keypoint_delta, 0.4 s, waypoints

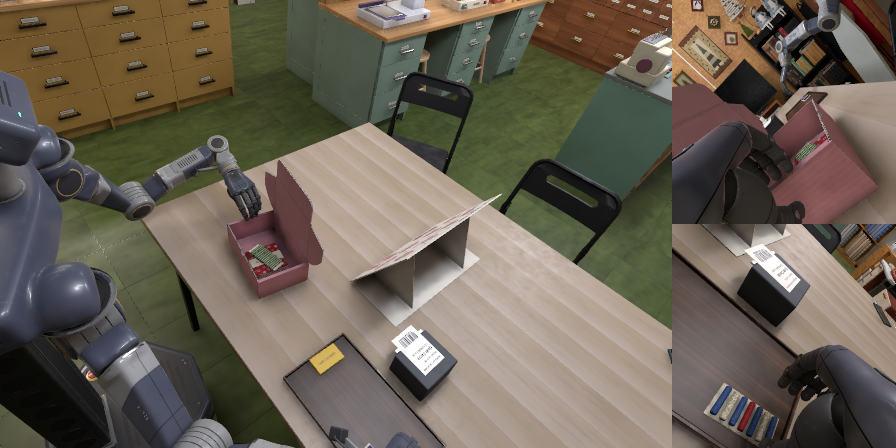R 210 908 220, 1 100 -1, 71 0 71, 54, tips 15 12 124, 21 81 126, 4 82 126, -12 82 121, -27 84 109. L -182 912 901, 38 83 -42, -39 55 74, 30, tips 15 -24 125, 21 -69 125, 3 -69 125, -12 -70 122, -27 -72 110. Base. Camera 992, 8 71 70, 99 -11 0

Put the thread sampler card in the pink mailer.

R506519494500501505494501498t500500500i500500500m500500500r500500500l500500500 L501503499500499497497503504t500500500i499504499m500500500r500500500l500500500 B500500500
